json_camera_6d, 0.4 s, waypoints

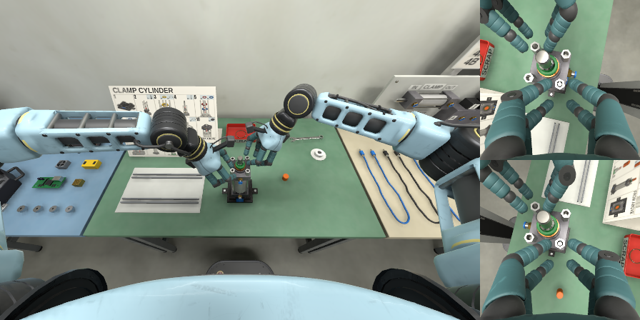R 42 -7 530, -45 59 67, -21 -80 56, 22, tips 18 -19 131, 19 19 131, -19 18 131, -19 -18 131. L -41 38 498, 45 44 78, 20 80 -57, 22, tips 19 20 131, 19 -19 131, -19 -18 131, -19 18 131. Base. Head 0 54. Camera 620, 0 -58 -81
{"right": {"position": [0.042, -0.007, 0.530], "rotation": [-0.870, -0.110, -0.481, -0.210, -0.799, 0.563], "gripper": 0.022, "thumb": [0.018, -0.019, 0.131], "index": [0.019, 0.019, 0.131], "middle": [-0.019, 0.018, 0.131], "ring": [-0.019, -0.018, 0.131]}, "left": {"position": [-0.041, 0.038, 0.498], "rotation": [0.872, -0.413, -0.264, 0.203, 0.795, -0.571], "gripper": 0.022, "thumb": [0.019, 0.020, 0.131], "index": [0.019, -0.019, 0.131], "middle": [-0.019, -0.018, 0.131], "ring": [-0.019, 0.018, 0.131]}, "base": [0.000, 0.000, 0.000], "head": [0.000, 0.948]}

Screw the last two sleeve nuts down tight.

{"right": {"position": [0.038, -0.013, 0.535], "rotation": [-0.694, 0.190, -0.694, -0.624, -0.639, 0.450], "gripper": 0.023, "thumb": [0.018, -0.019, 0.131], "index": [0.019, 0.020, 0.131], "middle": [-0.019, 0.019, 0.130], "ring": [-0.019, -0.019, 0.130]}, "left": {"position": [-0.037, 0.046, 0.493], "rotation": [0.698, -0.715, -0.046, 0.620, 0.636, -0.459], "gripper": 0.023, "thumb": [0.019, 0.019, 0.131], "index": [0.019, -0.019, 0.131], "middle": [-0.019, -0.019, 0.131], "ring": [-0.019, 0.019, 0.131]}, "base": [0.000, 0.000, 0.000], "head": [0.000, 0.947]}
